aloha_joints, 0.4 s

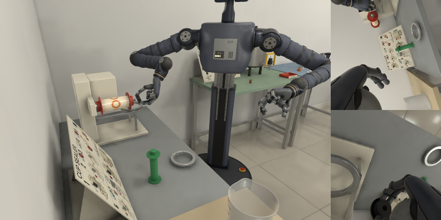R joints 25 69 -40 136 28 -93 -56, 436 -388 230, 54 -78 -33, 17 48 -86, 28, tips 16 25 124, 23 67 125, 6 68 125, -10 43 56, -22 42 51. L joints -10 66 -13 126 69 -8 -84, 498 240 246, 94 -3 -35, -2 99 -12, 58, tips 15 -10 124, 24 -83 125, 7 -83 125, -10 -40 66, -21 -39 59. Torso joints 745. Base. Camera 1432 78 634, -87 -29 -40, -30 95 -2
[-0.178, 1.158, -0.221, 2.198, 1.210, -0.144, -1.460, 0.61, 0.015, -0.010, 0.124, 0.024, -0.083, 0.125, 0.007, -0.083, 0.125, -0.010, -0.040, 0.066, -0.021, -0.039, 0.059, 0.435, 1.201, -0.698, 2.368, 0.497, -1.617, -0.972, 0.29, 0.016, 0.025, 0.124, 0.023, 0.067, 0.125, 0.006, 0.068, 0.125, -0.010, 0.043, 0.056, -0.022, 0.042, 0.051, 0.745, 0.000, 0.000, 0.000]

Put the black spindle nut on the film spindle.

[-0.179, 1.158, -0.221, 2.198, 1.210, -0.143, -1.460, 0.61, 0.015, -0.010, 0.124, 0.024, -0.083, 0.125, 0.007, -0.083, 0.125, -0.010, -0.040, 0.065, -0.022, -0.039, 0.060, 0.504, 1.068, -0.866, 2.336, 0.191, -1.728, -1.138, 0.13, 0.018, 0.045, 0.119, 0.022, 0.056, 0.122, 0.006, 0.060, 0.122, -0.010, 0.043, 0.056, -0.021, 0.041, 0.051, 0.746, 0.000, 0.000, 0.000]
